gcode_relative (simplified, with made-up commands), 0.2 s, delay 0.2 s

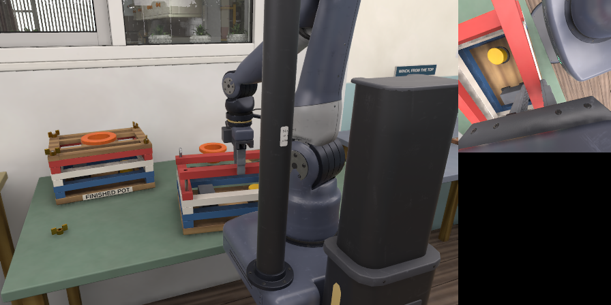R 264 85 186, 0 -1 -100, -99 16 0, 27. Base. Camera -546 417 549, 88 -33 -34, -35 -94 0

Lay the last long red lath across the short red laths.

G91 G1 X0.0 Y0.0 Z0.0 A0.0 B0.0 C0.0 S0.1
